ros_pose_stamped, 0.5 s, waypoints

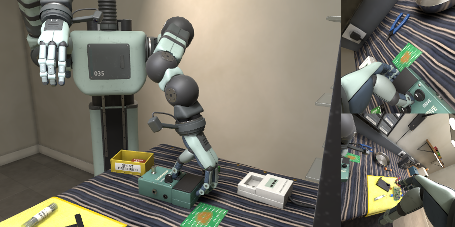R 554 -69 265, 0 0 -100, 100 0 0, 81, tips 13 -10 103, 18 89 104, 3 90 105, -11 90 102. L 625 183 35, -21 -29 -93, -57 -74 36, 51, tips 12 -1 104, 18 -65 105, 3 -66 105, -10 -65 103. Camera 1171 50 348, -95 16 -26, 17 99 0
right_pose: {position: {x: 0.5544, y: -0.0685, z: 0.2649}, orientation: {x: 0.707, y: 0.707, z: 0.000, w: 0.002}}
right_gripper: {position: 0.0806}
right_thumb: {thumb_x: 0.0125, thumb_y: -0.0103, thumb_z: 0.1033}
right_index: {index_x: 0.0178, index_y: 0.0890, index_z: 0.1043}
right_middle: {middle_x: 0.0033, middle_y: 0.0896, middle_z: 0.1053}
right_ring: {ring_x: -0.0106, ring_y: 0.0899, ring_z: 0.1022}
left_pose: {position: {x: 0.6250, y: 0.1835, z: 0.0348}, orientation: {x: 0.932, y: -0.314, z: -0.053, w: 0.173}}
left_gripper: {position: 0.0513}
left_thumb: {thumb_x: 0.0125, thumb_y: -0.0013, thumb_z: 0.1043}
left_index: {index_x: 0.0178, index_y: -0.0648, index_z: 0.1054}
left_middle: {middle_x: 0.0032, middle_y: -0.0657, middle_z: 0.1054}
left_ring: {ring_x: -0.0102, ring_y: -0.0647, ring_z: 0.1027}

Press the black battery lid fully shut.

right_pose: {position: {x: 0.5548, y: -0.0684, z: 0.2647}, orientation: {x: 0.707, y: 0.707, z: -0.001, w: 0.001}}
left_pose: {position: {x: 0.6245, y: 0.1829, z: 0.0325}, orientation: {x: 0.932, y: -0.315, z: -0.054, w: 0.171}}
left_gripper: {position: 0.0322}
left_thumb: {thumb_x: 0.0145, thumb_y: -0.0355, thumb_z: 0.0993}
left_index: {index_x: 0.0170, index_y: -0.0480, index_z: 0.1013}
left_middle: {middle_x: 0.0032, middle_y: -0.0557, middle_z: 0.1027}
left_ring: {ring_x: -0.0103, ring_y: -0.0579, ring_z: 0.1015}
